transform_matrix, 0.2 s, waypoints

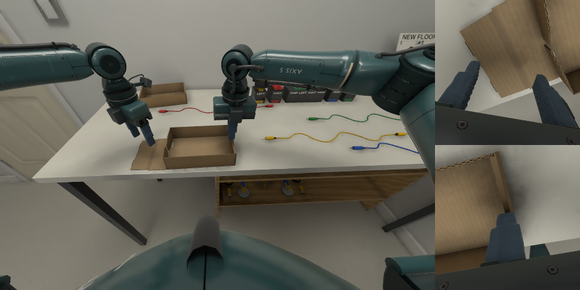R 474 -69 916, 1 0 -100, 1 -100 0, 0. L 471 202 923, 0 -3 -100, -61 -79 2, 65. Base. Camera 110 -4 1225, 72 -4 -69, -6 -100 0
right matrix: 1.000 0.008 0.008 0.474 0.008 -1.000 0.005 -0.069 0.008 -0.005 -1.000 0.916; gripper: 0.000
left matrix: 0.794 -0.608 -0.003 0.471 -0.608 -0.793 -0.029 0.202 0.015 0.025 -1.000 0.923; gripper: 0.065
base: 0.000 0.000 0.000

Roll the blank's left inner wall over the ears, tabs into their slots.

right matrix: 1.000 0.008 0.000 0.474 0.008 -1.000 0.000 -0.070 0.000 0.000 -1.000 0.905
left matrix: 0.879 -0.477 0.001 0.472 -0.476 -0.879 -0.029 0.211 0.015 0.025 -1.000 0.912
